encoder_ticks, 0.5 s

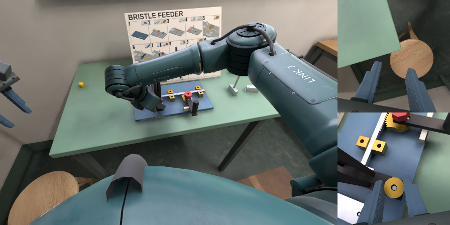R joints 90 5 -105 88 -111 104 143, 481 -60 861, 30 -51 -81, -87 -50 0, 27. L joints 123 65 -115 114 -75 90 -75, 401 300 981, 0 0 -100, -86 51 0, 36. Torso joints 335. Base. Head -12 50. Camera 105 -16 1258, 63 -13 -77, -21 -98 0
3077,2110,851,3049,788,3227,3672,27,3450,2788,744,3343,1192,3072,1197,36,335,0,0,2048,1911,2616

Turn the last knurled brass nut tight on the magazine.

3079,2112,853,3054,784,3226,3677,42,3450,2788,745,3342,1192,3072,1197,36,335,0,0,2048,1911,2616
